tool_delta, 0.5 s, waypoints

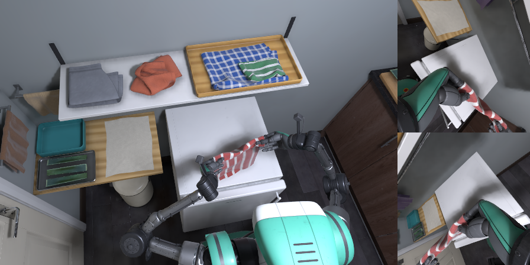R 300 1052 520, -92 36 -13, 18 70 70, 0, tips 15 39 125, 22 50 125, 4 49 126, -13 47 121, -28 49 109. L 128 1051 435, 69 36 63, 64 -70 -31, 0, tips 15 -39 125, 22 -51 126, 4 -48 126, -12 -47 122, -28 -49 109. Base. Camera 1360, 4 88 47, 100 -4 0

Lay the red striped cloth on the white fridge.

R534672589500499501500t501515495i498492497m501496498r500500500l500501500 L535324589500500499500t501487496i499508497m500504498r500499500 B500500500
